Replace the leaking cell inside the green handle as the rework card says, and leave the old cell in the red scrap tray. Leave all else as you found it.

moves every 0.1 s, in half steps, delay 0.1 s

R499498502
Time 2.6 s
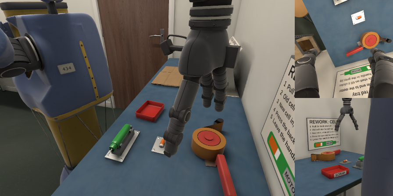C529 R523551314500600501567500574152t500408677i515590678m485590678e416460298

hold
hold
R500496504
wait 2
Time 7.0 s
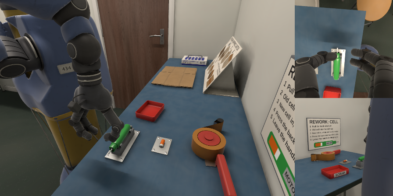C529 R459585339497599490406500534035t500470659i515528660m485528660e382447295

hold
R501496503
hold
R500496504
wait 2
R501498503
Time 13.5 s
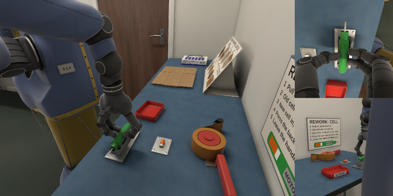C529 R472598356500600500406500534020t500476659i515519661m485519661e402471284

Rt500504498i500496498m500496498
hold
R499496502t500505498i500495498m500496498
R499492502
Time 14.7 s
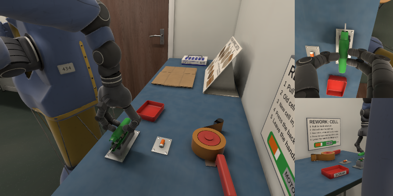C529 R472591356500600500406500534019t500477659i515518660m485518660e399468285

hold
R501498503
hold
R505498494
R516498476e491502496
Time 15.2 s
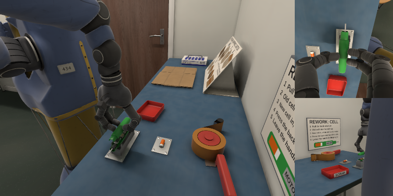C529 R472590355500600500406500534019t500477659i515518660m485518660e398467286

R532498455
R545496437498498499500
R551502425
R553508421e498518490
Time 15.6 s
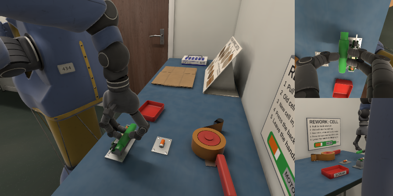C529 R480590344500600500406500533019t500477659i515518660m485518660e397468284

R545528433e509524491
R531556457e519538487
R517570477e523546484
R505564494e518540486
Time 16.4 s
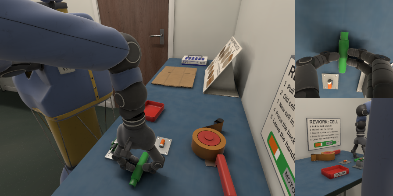C529 R489610330500600500406500533019t500477659i515518660m485518660e403481280

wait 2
Rt500502499i500498499m500498499
Rt500500501i500499500m500499500
Rt500498500i500502500m500502500
Rt500497500i500503500m500503500
Rt500496500i500504500m500504500
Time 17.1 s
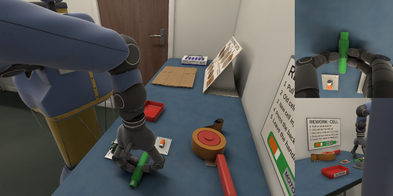C529 R489610330500600500406500533020t500476659i515519660m485518660e403481280

hold
Rt500499500i500503500m500503500
Rt500501500
R501484503i500501500m500502500
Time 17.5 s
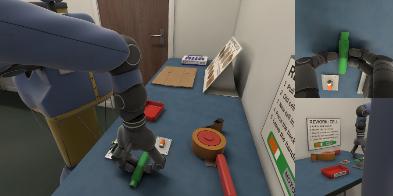C529 R489611330500600500406500533028t500473659i515524660m485523660e403482280

R501460503
R497432505
R496408509e472450513
R490400526e474444518
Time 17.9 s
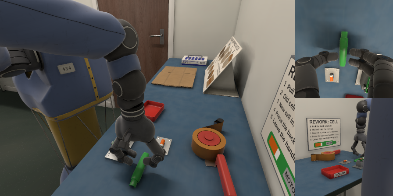C529 R489600330501600500406501533028t500474659i515524660m485524660e400477281

R480414552e482452520
R468446576e494466517
R461472597e508476515
R456490607e522486515
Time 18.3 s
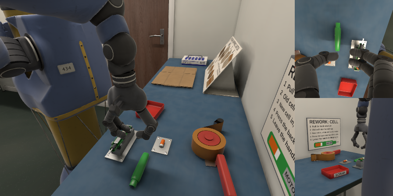C529 R483584343501600499406501533028t500474659i515524660m485524660e396466286

R454502607e529492514
R463516582e529502509
R480534546504500502500e525520499
R492534521
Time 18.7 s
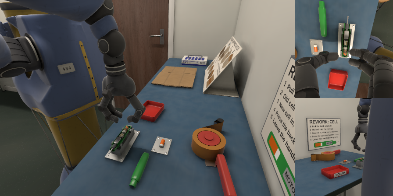C529 R475586362501600499406501533028t500474659i515524660m485524660e403463290

R497516505
hold
R500498504
hold
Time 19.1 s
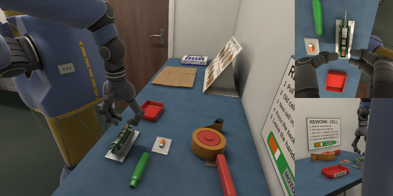C529 R474590363500600500406500533028t500474659i515524660m485524660e405465289

hold
R501504503t500505500i500496500m500496500
R501510503i500495500m500495500
R501516503t500505500i500495500m500495500
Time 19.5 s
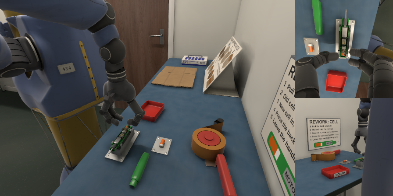C529 R474591364500600500406500533023t500477659i515522660m485523660e406466289

R501516503t500503500i500495500m500495500
R501516503t500503500i500497500
R501514503t500499499i500499499m500499499
R499514502t500502498i500497498m500497498
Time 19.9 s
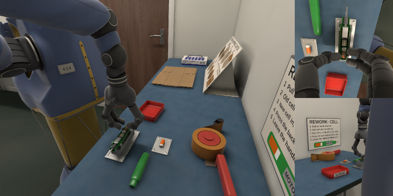C529 R475595363500600500406500533014t500481659i515517660m485517660e408469288

R499512502t500500499i500499500m500499500
R499510502t500502500i500498500m500498500
R501508503t500504499i500497499m500497499
Rt500500501i500501500m500501500
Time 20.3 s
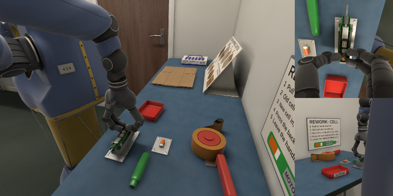C529 R475598363500600500406500533011t500482657i515515659m485515659e409471288

Rt500499501i500502501m500502501
hold
hold
R498500504t500505501i500496501m500496501
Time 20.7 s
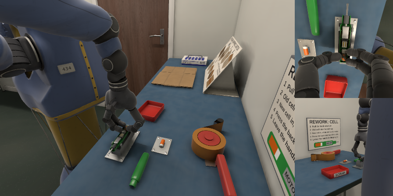C529 R475598363500600500406500533011t500482658i515516659m485516660e409471288

hold
Ri500496500m500496500
Rt500500499i500499500m500499500
Rt500502498i500498499m500498499
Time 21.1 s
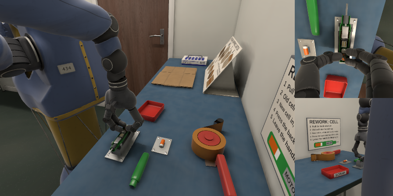C529 R475598363500600500406500533007t500485659i515514661m485514661e409471288

Ri500498498m500498498
R501498503t500503499m500497499
R501492503t500503498
R499486502
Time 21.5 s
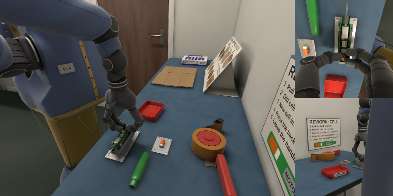C529 R475598363500600500406500533007t500484659i515513660m485513660e409471288

R499480502
R501478503e489484504
R501476503
R501474503
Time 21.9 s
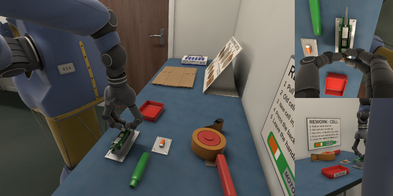C529 R475594363500600500406500533007t500484659i515514660m485513660e408469288

R499472502
R498478504
hold
hold
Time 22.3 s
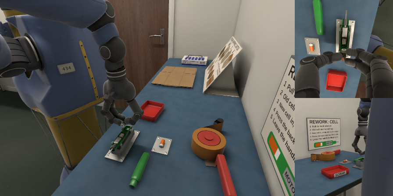C529 R474590363500600500406500533007t500484659i515514660m485513660e405465289

hold
R507498514500490500500
R515496529498476499500
R521496543498462499500
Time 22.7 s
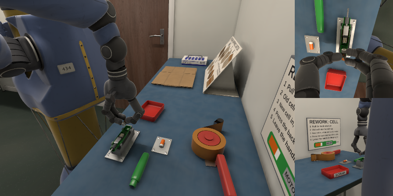C529 R476590365500600500404500528007t500484659i515514660m485513660e406465290

R526498557500452500500e550490530
R530498563500444500500e555488537
R533496566500442500500e559492539
R533496566500442500500e556494540
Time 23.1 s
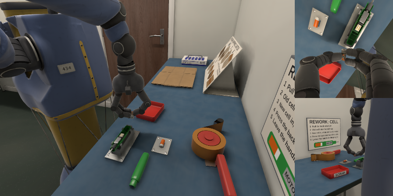C529 R482590377500600500401500490007t500484659i515514660m485513660e418462297

R531498566500442500500e554494539
R533498566501440498500e553494543
R534498565501442498500e550492544
R531498566500442500500
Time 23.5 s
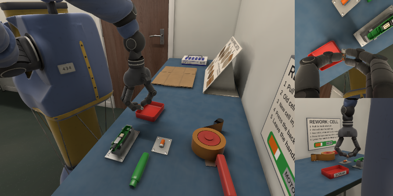C529 R489589391500600500415500447007t500484659i515514660m485513660e431460308

R533498566500442500500
R530506563501444498500
R527514555501452498500
R515526534501470498500
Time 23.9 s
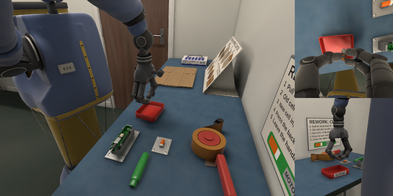C529 R496591405500600500445500416007t500484659i515514660m485513660e443458320

R506536516501488498500e523520508
R502526505e512516499
R501506503500500500500
R499496502
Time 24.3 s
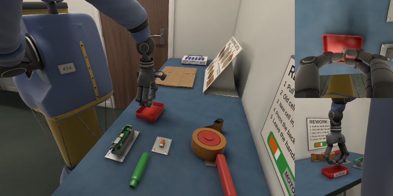C529 R498597408500600500454500411007t500484659i515514660m485513660e449461323

hold
R501502503
R505516504500498500500
R508530506500496500500i500498500m500497497
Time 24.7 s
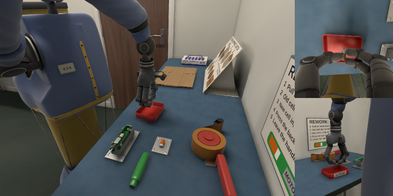C529 R498597408500600500454500411007t500484659i515514660m485513660e449461323

R506540505
R503544504
R499536502
R499522502
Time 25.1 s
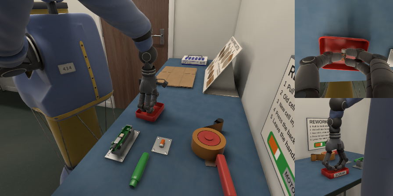C529 R499606408500600500455500411007t500484659i515513660m485513659e454468324

R498510504
hold
hold
Rt500502499m500498499
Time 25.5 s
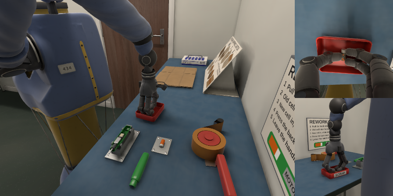C529 R499608408500600500455500411007t500484659i515513660m485513659e456470324

Rt500501500i500499500m500499500
Rt500499500i500501500m500501500
Rt500498500i500503500m500502500
Rt500497500m500503500
Rt500498500i500503500
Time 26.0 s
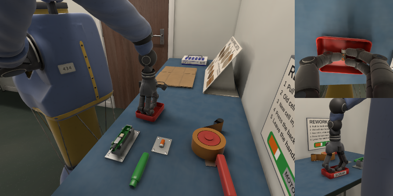C529 R499608408500600500455500411008t500483659i515514660m485514659e456470324

R499494502
R499476502
R500452500e478468500
R501430494500506500500e463454498
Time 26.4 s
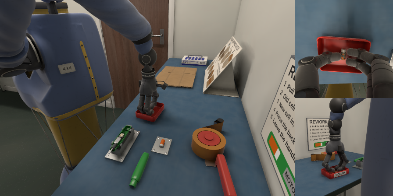C529 R499606408500600500455500411013t500482659i515517660m485516660e455469323

R503418484500516500500
R508438460500532500500
R514466438499548502500
R515488427501558503500
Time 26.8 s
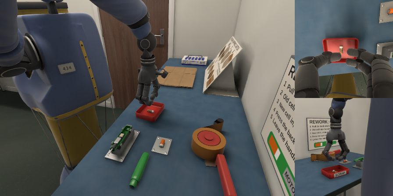C529 R500591403501600500444501417013t500482659i515517660m485516660e445459320

R516496424500562500500
R514498425498560499500e465514457
R513498426498560499500e466512464
R515498425500560500500e467518462
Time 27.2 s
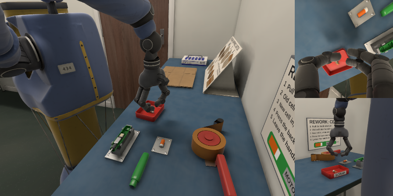C529 R503590386500600501413501450013t500482659i515517660m485516660e437463310

R515498425500560500500
R514498425497560501500
R514500425497558501500
R514502429498556499500
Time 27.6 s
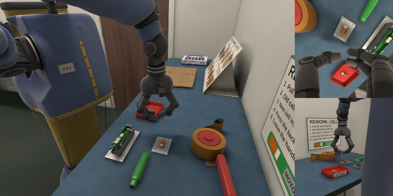C529 R506590369500600501400500495013t500482659i515517660m485516660e429467301

R510508436498552499500e480524473
R507524461498532499500e492522483
R505536485498514499500
R501524498
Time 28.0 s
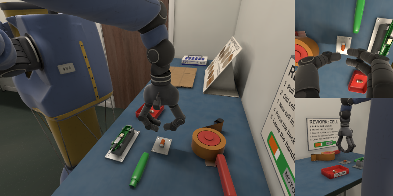C529 R508593355500600500405500531013t500482659i515517660m485516660e425471295

R499506502500502500500
hold
hold
R499516502
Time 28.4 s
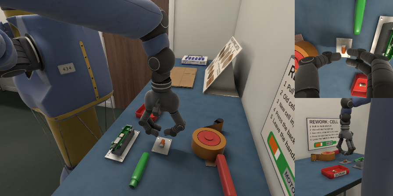C529 R509596355500600500406500534013t500482659i515517660m485516660e425474295

R500536500
R498544499
R497540501
R497530501
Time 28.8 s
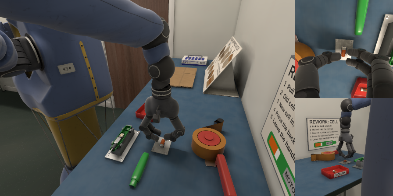C529 R508603354500600500406500533013t500482659i515517660m485516660e427478293

R498522504
R500510504
hold
hold
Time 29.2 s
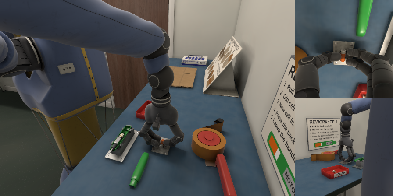C529 R508609354500600500406500533013t500482659i515517660m485516660e429482293

R499498502t500505500i500495500m500496501
Rt500506500
Ri500495500m500495500
Rt500499500m500498500
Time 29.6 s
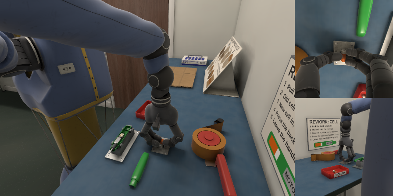C529 R508609354500600500406500533007t500485659i515514661m485514661e429482292

Rt500501498i500498499m500498499
Rt500503497i500498498m500498498
R501498503
R501492503t500504498i500498498m500498498e500490504
R501486503i500497499m500497499e498488504
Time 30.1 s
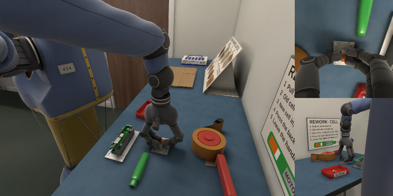C529 R508609354500600500406500533007t500484659i515513660m485513660e429482292

R499480502
R499480502
R499478502
R501474503
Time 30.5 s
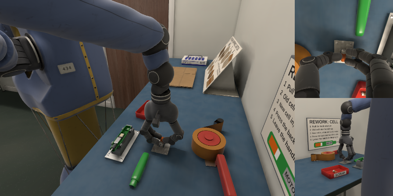C529 R508605354500600500406500533007t500484659i515513660m485513660e428479293

R501472503
R499474502
R499484502
hold
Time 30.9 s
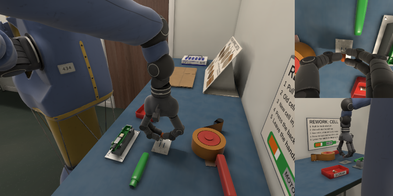C529 R508600354500600500406500533007t500484659i515513661m485513660e426476294

hold
R499474502
R494448504
R473436511
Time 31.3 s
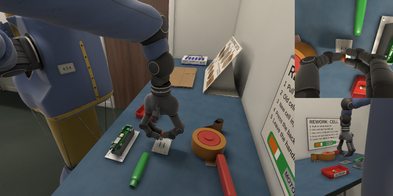C529 R508598354500600500406500533007t500484659i515513661m485513660e425475294

R445440518503500499500e442468486
R413462525508500497500e423486470
R392486531511500496500e411508454
R390502532512500499500e416520453
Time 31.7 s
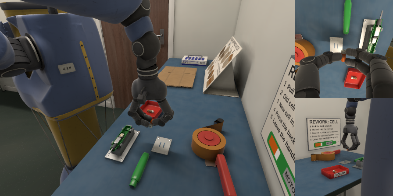C529 R496586357502600503406501533006t500484659i515513661m485513660e413468291

R397508531511500501500e423524457
R434524522506500501500e457528469
R470538512504500502500e490530480
R490528506e500524487
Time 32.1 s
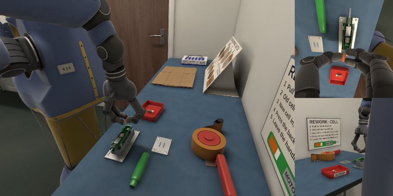C529 R476589363504600509406501533006t500484659i515513661m485513660e399472283

hold
hold
hold
hold
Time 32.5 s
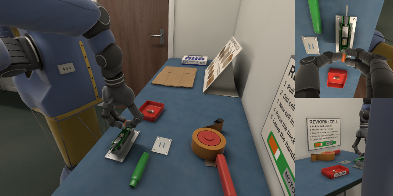C529 R475592363503599510406500534006t500484659i515513661m485513660e399474282

R499508502505500498500
R497516501509498495500
R497516501508498497500
R499512502
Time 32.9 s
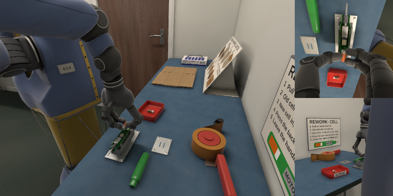C529 R474594363505599513406500533006t500484659i515513661m485513660e396478279

R501508503
R501504503
R500500500
R498500499
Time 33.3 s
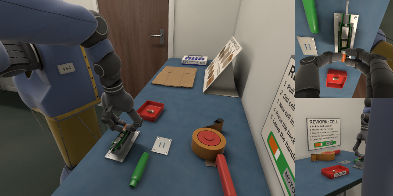C529 R475597363505599515405500533006t500484659i515513661m485513660e396480278

R496500498
R498498499498500499500
R499500502490500502500
R500502504484500506500
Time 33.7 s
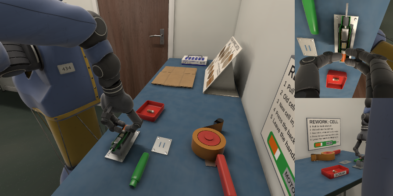C529 R474597362505599515406500533006t500484659i515513661m485513660e395481278

R502504505481500507500
R502504505481500507500
R501502503488500503500
R499500502
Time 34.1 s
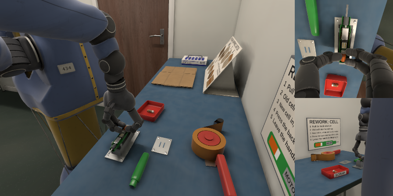C529 R474598363501600502405500533006t500484659i515513660m485513660e407475285

hold
hold
hold
Rt500503499i500498499m500498499
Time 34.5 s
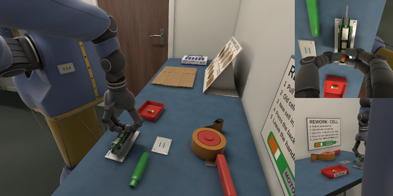C529 R474598362501600500405501533006t500484659i515513660m485513660e408474286

Rt500501500i500499500m500499500
Rt500499500i500501500m500501500
Rt500498500i500503500m500503500
Rt500497500
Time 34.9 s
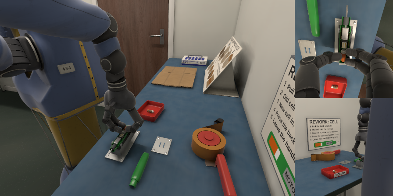C529 R474598362501600500405501533007t500484659i515513660m485513660e408474286

Rm500503500
Ri500502500
Rt500498500
R501498503m500502501
R501492503i500501501e495494502
